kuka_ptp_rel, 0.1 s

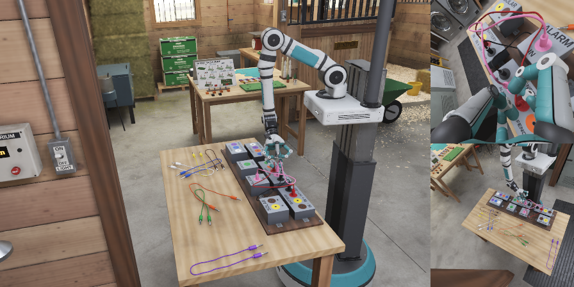R joints 2 52 133 89 49 -10, 359 178 112, -4 76 -65, 11 -65 -75, 48, tips 0 28 100, 26 -8 108, 20 27 146, -20 28 147, -26 -8 108. Torso joints 882. Base. Camera 671 1580 891, 0 -91 -42, -100 3 -5

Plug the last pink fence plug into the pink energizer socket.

PTP_REL {A1 -2.23, A2 -2.45, A3 0.89, A4 -0.53, A5 -3.56, A6 1.36}
GRIP(48.3)
